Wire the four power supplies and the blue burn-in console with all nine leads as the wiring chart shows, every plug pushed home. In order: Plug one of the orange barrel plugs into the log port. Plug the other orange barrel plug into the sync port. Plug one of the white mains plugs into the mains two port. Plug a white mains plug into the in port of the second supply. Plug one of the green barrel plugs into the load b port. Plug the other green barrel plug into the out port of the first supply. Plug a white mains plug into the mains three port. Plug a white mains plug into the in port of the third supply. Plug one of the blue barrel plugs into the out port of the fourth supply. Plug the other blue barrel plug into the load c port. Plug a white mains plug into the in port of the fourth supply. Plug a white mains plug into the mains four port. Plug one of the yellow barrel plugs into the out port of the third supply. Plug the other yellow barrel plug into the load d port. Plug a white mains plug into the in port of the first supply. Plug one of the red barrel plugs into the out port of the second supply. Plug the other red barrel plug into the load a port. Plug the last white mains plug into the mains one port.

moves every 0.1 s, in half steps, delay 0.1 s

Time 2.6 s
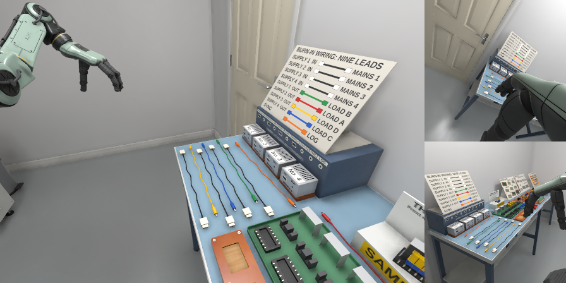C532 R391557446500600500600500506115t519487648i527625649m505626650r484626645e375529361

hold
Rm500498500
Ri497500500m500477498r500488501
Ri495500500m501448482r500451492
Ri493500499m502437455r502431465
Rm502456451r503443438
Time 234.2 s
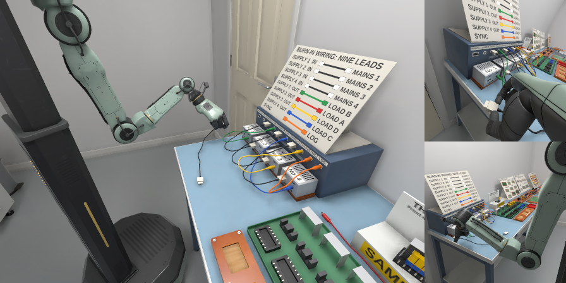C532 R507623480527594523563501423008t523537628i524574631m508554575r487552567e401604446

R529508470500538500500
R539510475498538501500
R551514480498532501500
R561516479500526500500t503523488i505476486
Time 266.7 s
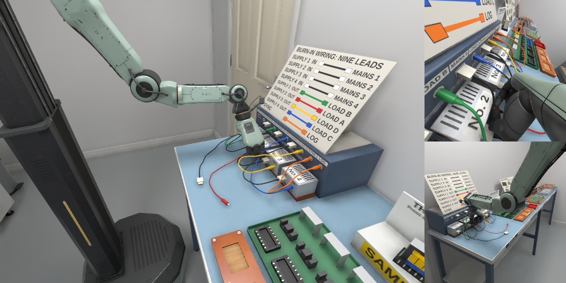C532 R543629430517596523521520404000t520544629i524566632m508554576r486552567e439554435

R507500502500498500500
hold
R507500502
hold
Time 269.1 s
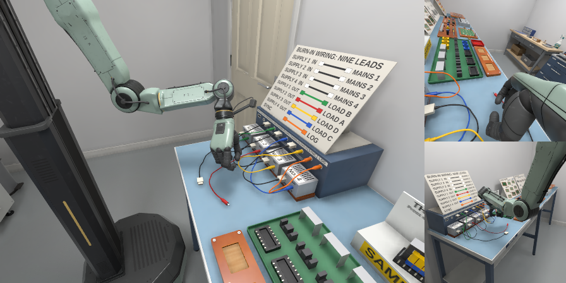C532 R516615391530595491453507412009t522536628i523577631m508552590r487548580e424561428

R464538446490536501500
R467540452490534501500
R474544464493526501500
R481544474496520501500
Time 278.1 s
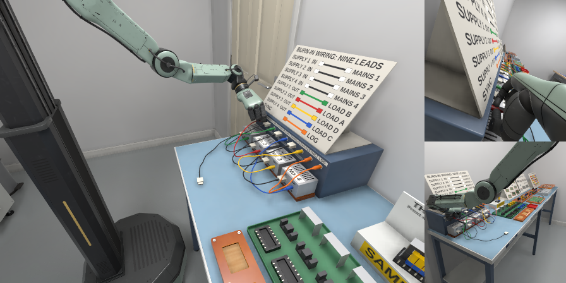C532 R553610465532594489520482404000t520543628i525566631m508554575r486551568e453540462

hold
hold
R510500505
R511500507500502500500
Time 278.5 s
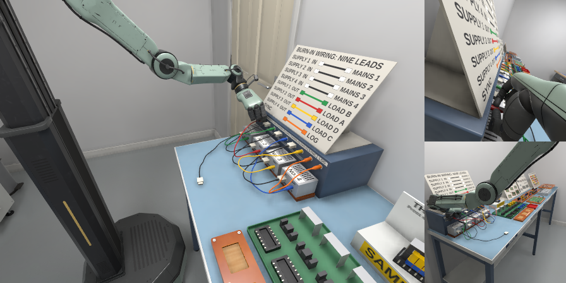C532 R553610465533594490520482404000t520543628i525566631m508554575r486551568e451541461

R513498510500504500500
R516498513500504500500
R517498514502504499500t507522487
Rt506521487
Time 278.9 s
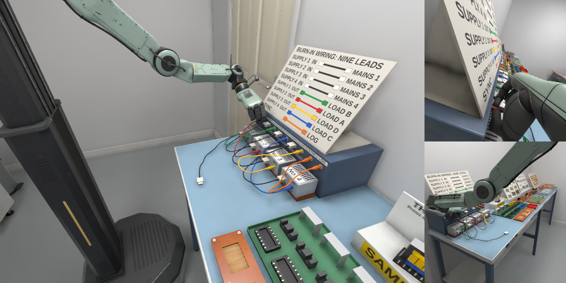C532 R553610465532594488518482403000t520544628i525567631m508554575r486551568e454539462

R519498507500498500500
R520500504500496500500
R513500502502494499500
R508500503502494499500
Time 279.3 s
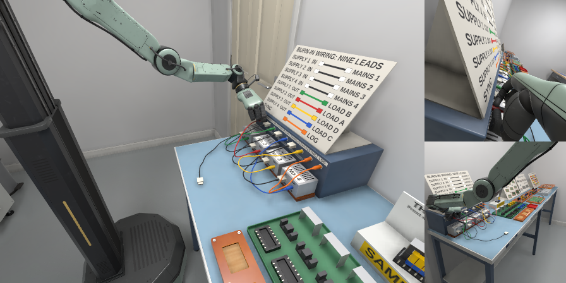C532 R554610465532594488518482403000t519544628i525567631m508554575r486551568e454539462

R508502503
R507502502
hold
hold
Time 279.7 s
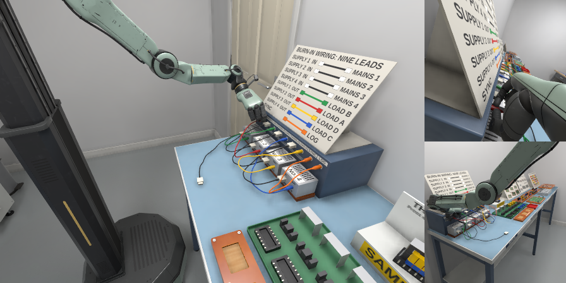C532 R553610465533594490520482404000t520543628i525566631m508554575r486551568e451541461

R504500499t504517491i503483489
R500498497t502506498i501494497
Rt500499500i501500500
R499496498i500501500
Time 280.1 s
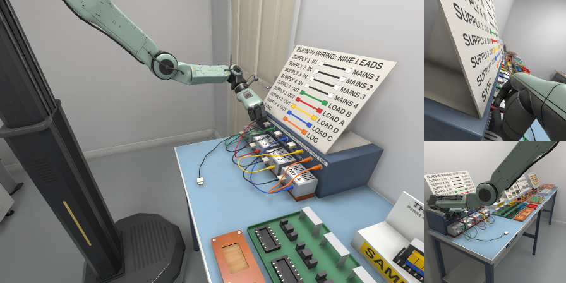C532 R553610465533594490520483404000t520543628i525566631m508554575r486551568e451542460

R495484497500502503500t500499499
R488468492501504502500i499502500
R477456480502510499500t500498499i500504500
R463452466502516499500t501494500i499508499m500499506r500498505
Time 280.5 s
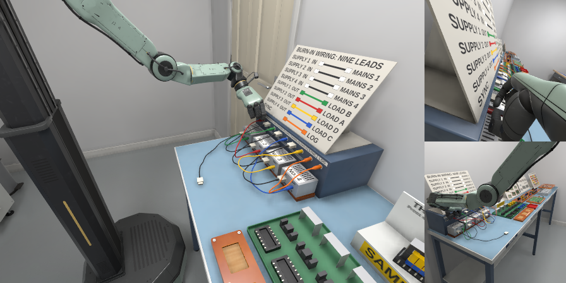C532 R552606464532594490519483403000t520542628i525568632m508554575r486551568e449544459

R448454452503524500500t502491501i499510499m500497509r500497508
R438464437503532500500t502489501i498511499m500498509r500497508
R438492424503534500500t501491502i498509500m500500507r500499506
R440520417504536499500t501496500i499505500m500501505r500500504
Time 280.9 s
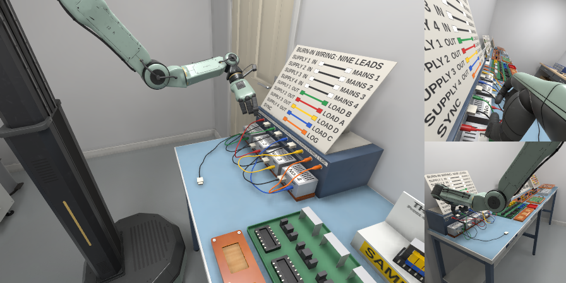C532 R541596454531594487501486401014t521532628i524579630m508552584r486548575e442550454

R443536415504536499500
R446542415503534500500
R446544415502534499500
R445544418503534497500
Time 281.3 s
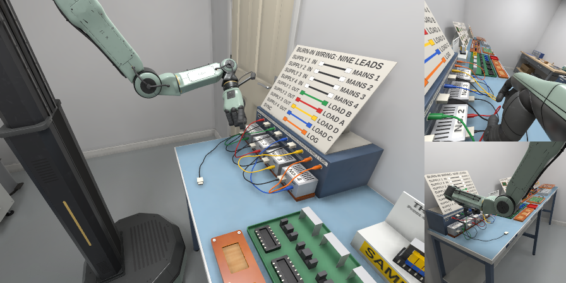C532 R528603435528594482475489404021t522528628i523584630m508553589r486548579e435555446

R447542419503532497500
R447542417502532499500
R446544415502534499500
R447544417502534496500
